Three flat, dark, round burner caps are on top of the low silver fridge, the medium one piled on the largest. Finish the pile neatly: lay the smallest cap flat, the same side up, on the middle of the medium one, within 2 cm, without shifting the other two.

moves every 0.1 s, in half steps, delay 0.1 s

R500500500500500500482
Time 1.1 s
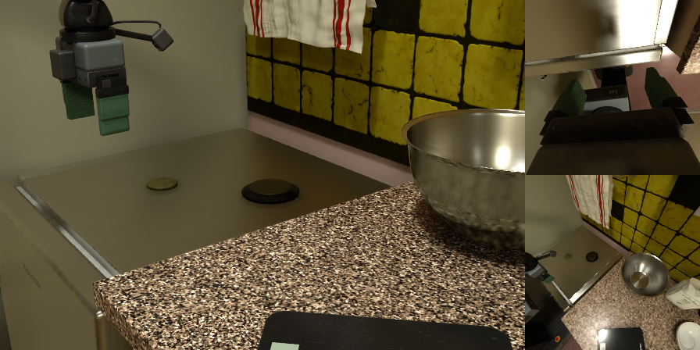C519 R441558461500600500563500422094e374466431

R503508514
R505522534
R511536559
R513546579
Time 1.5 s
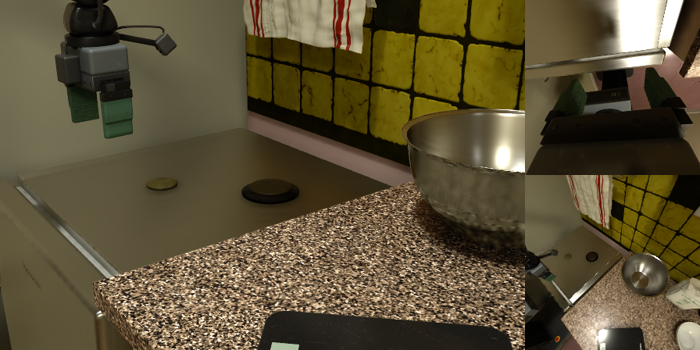C519 R442561465500600500563500422088e377466432

R515550589
R516550593
R516548593
R514548593
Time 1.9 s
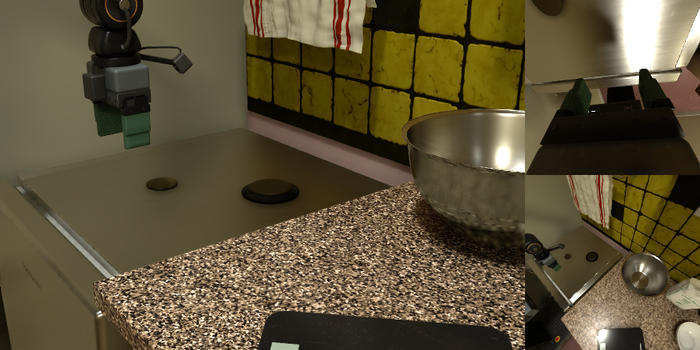C519 R445571483500600499563499422076e390469443

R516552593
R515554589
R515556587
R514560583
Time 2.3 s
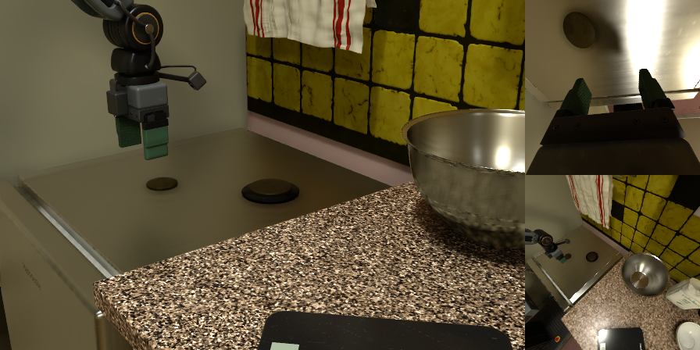C519 R448582502500600499563499422076e400477456

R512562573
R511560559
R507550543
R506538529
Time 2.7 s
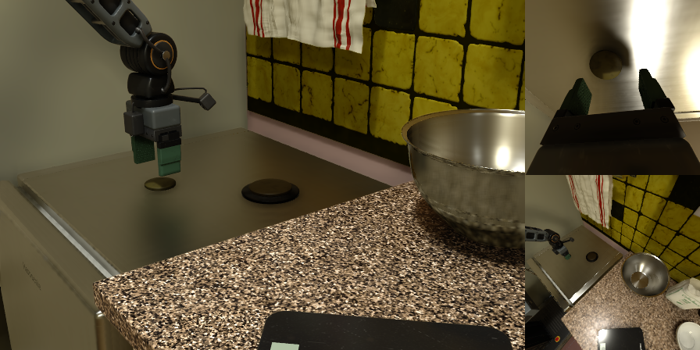C519 R451594516500600499563499422076e408487469

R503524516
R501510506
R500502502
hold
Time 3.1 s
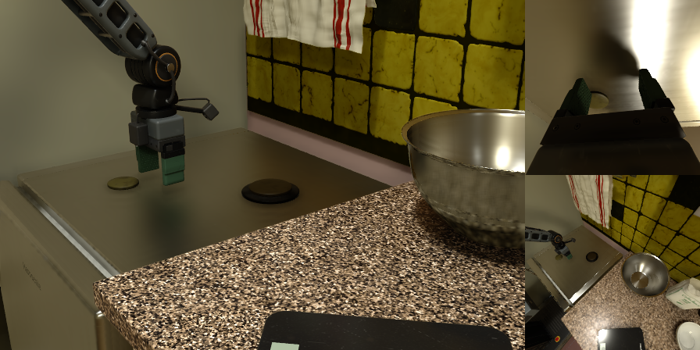C519 R451599519500600500563500422076e410492473

hold
R489490498
R471478500
R447478501
R422492500
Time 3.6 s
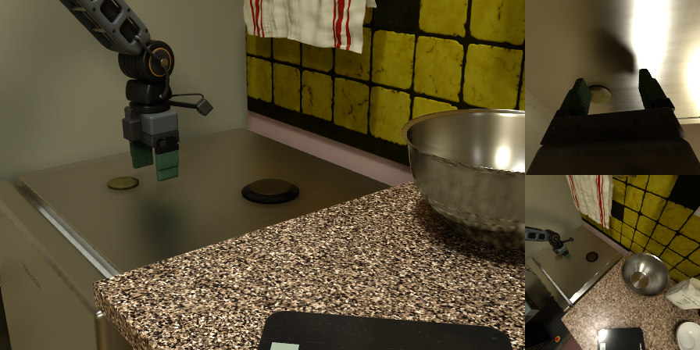C519 R448596519500600500563500422076e408490472

R424508500
R445518500
R471518500
R487510499
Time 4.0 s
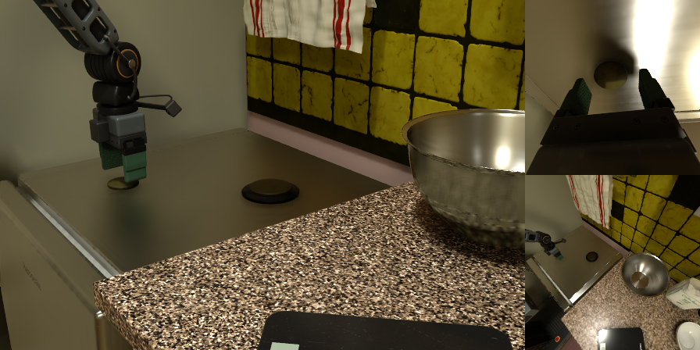C519 R434598519500600500563500422076e401486472

hold
hold
R502502500
R504512501
R505520503500500502460
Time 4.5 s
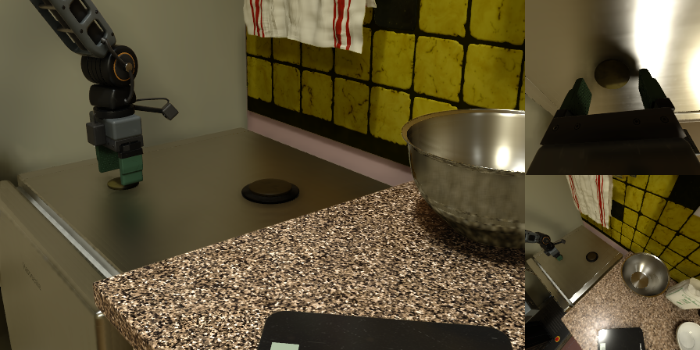C519 R433598519500600500563500422076e401486472

R505518503500500502460
R502512502500500500460
hold
hold
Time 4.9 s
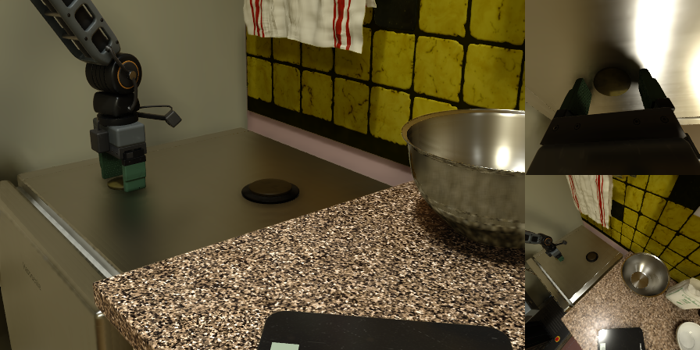C519 R434602519499600500563500422076e403488474

R500500500500500500460
R500500500500500500460
R500500500500500500490
R500500500500500500490
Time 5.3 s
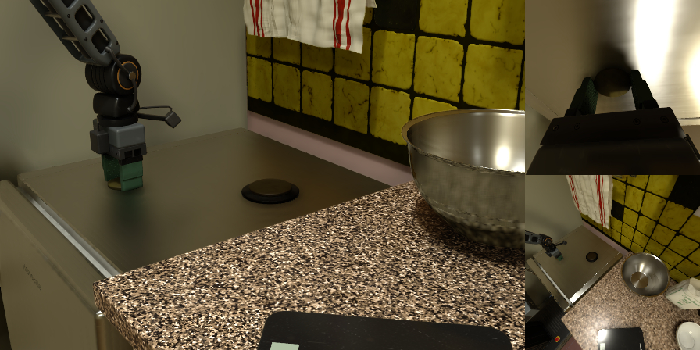C519 R434602520500600500563500422054e403488474

R500500500500500500490
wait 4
R508478498
R520458496
R549450489
R577458486
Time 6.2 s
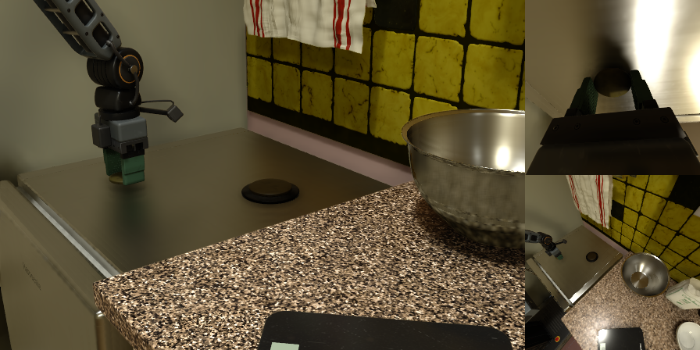C519 R436598519500600500563500422054e402487472

R595470484
R599482483
R601490482
R601496482
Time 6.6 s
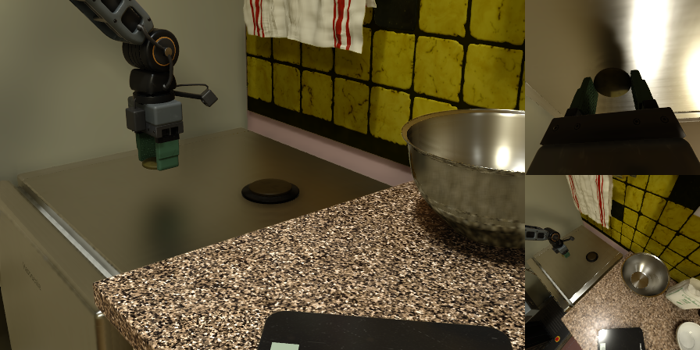C519 R454591516499600500563500422054e409488469

R602500480
R600502480
R601504482
R599506483
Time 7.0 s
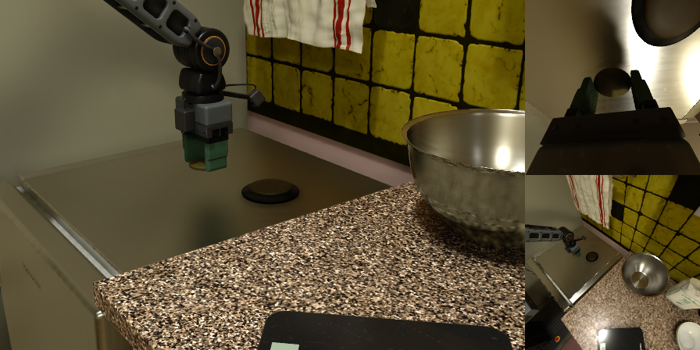C519 R472591513499600500563500422054e419496468

R590510483
R581512485
R563514488
R545514492
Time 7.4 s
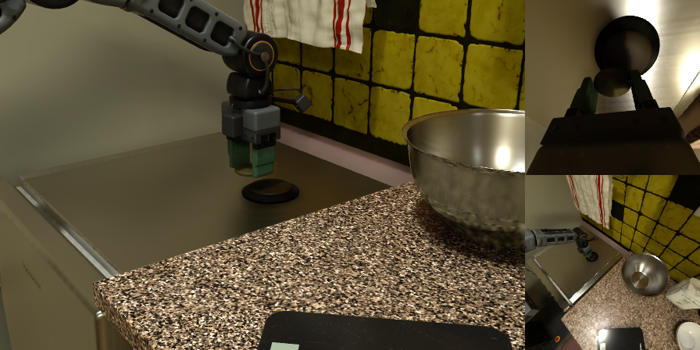C519 R494593508499600500563500422054e430508467

R526508496
hold
hold
hold
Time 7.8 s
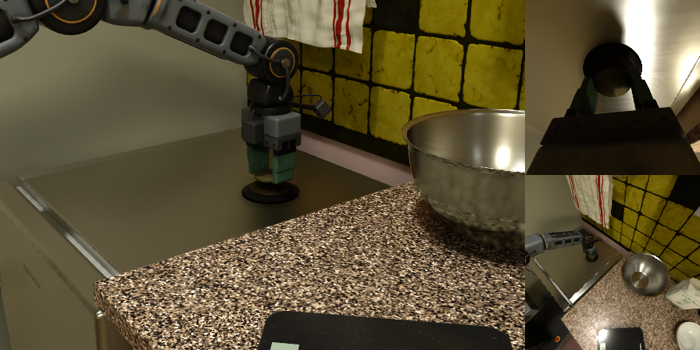C519 R501595507500600500563500422054e433515467

hold
R500510500
R500518500
R500518500
R498510500
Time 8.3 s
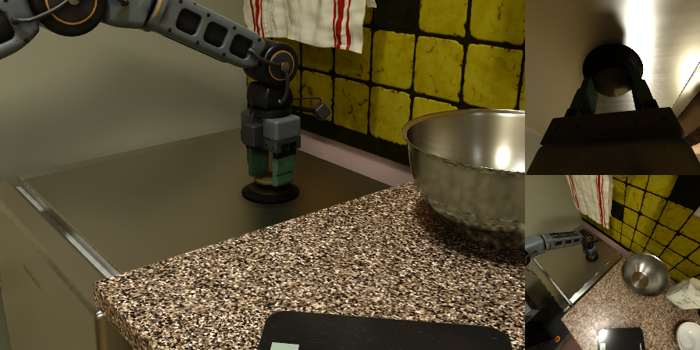C519 R500597507500600500563500422054e433516467

R498504498
hold
hold
hold
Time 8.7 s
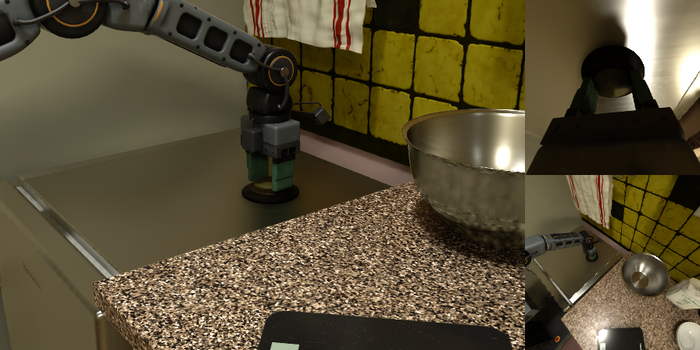C519 R500598507500600500563500422054e434516467

R500500500500500500510
R500500500500500500506
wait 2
R500488500
R498466498
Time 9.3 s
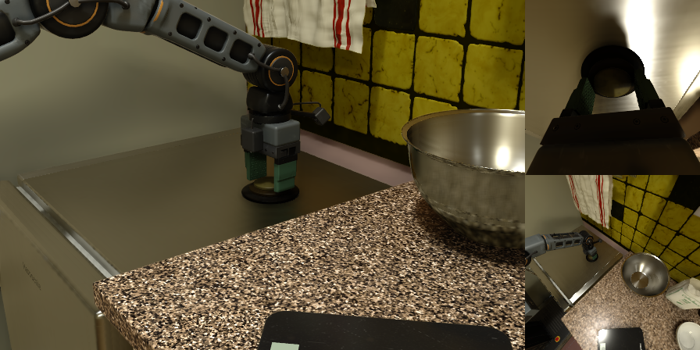C519 R500598507500600500563500422064e434516467

R488440490500500500516
R472418475
R462422467
R460444468
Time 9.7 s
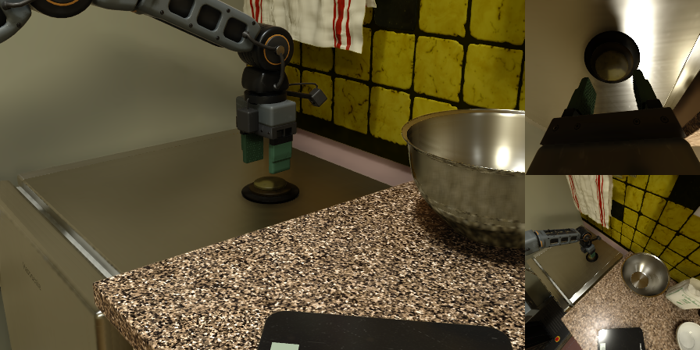C519 R498587505500600500563500422060e430507465

R470472476
hold
hold
hold
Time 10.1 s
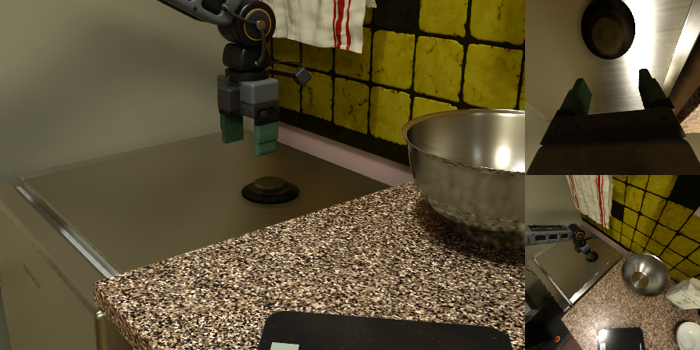C519 R491579500500600500563500422076e425497461

hold
hold
hold
hold
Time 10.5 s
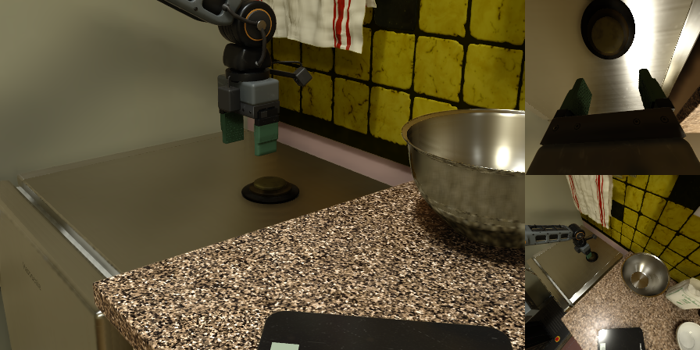C519 R492580500500600500563500422076e425497461

hold
hold
hold
hold
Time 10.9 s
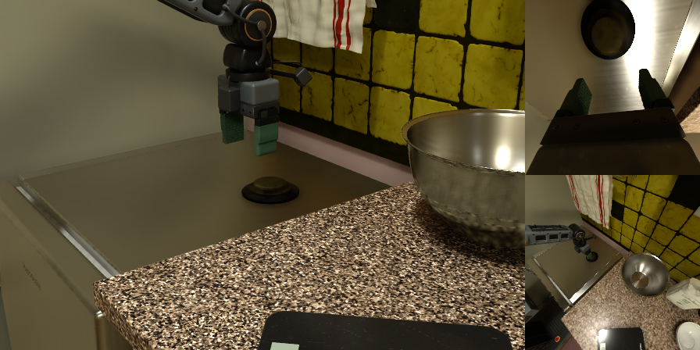C519 R492580500500600500563500422076e425497461

done
